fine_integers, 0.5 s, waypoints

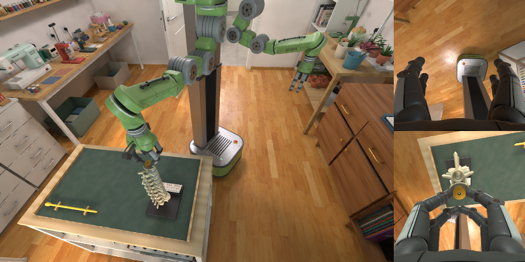R 225 -780 351, 0 0 -100, -92 -40 0, 18, tips 19 -17 146, 18 17 146, -18 6 142, -18 -5 142. L 469 195 240, 0 0 -100, 0 -100 0, 126, tips 18 74 147, 18 -74 147, -18 -74 147, -18 74 147. Base. Camera 612 -943 877, -46 51 -72, 78 63 -6
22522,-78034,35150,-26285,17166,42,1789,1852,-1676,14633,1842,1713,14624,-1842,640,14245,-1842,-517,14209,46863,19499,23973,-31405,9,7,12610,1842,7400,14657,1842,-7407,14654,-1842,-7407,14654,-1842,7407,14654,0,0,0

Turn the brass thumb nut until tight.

23024,-77862,35208,-23456,20860,61,273,1862,-482,14139,1842,-98,13915,-1842,-164,13845,-1842,287,13809,46863,19506,23997,-31400,9,11,12610,1842,7400,14657,1842,-7408,14654,-1842,-7408,14654,-1842,7407,14654,-8,-20,-1
